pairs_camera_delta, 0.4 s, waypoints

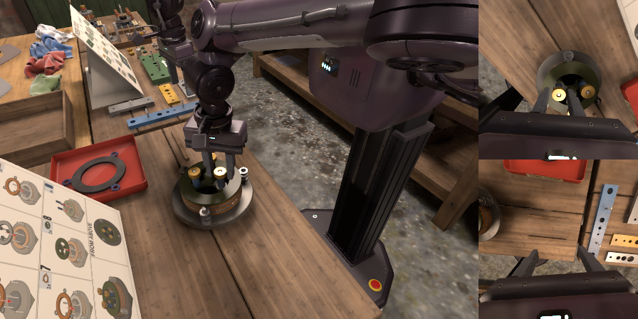R -159 -207 792, 5 75 66, -60 -51 62, 80. L -39 24 600, 5 74 67, -97 -13 21, 34. Base. Camera 537, -5 -75 -66

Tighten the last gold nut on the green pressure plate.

R: position x=+0 y=+0 z=+0 | L: position x=+0 y=+0 z=+0 rotation rx=-2.4 ry=-37.7 rz=-33.7
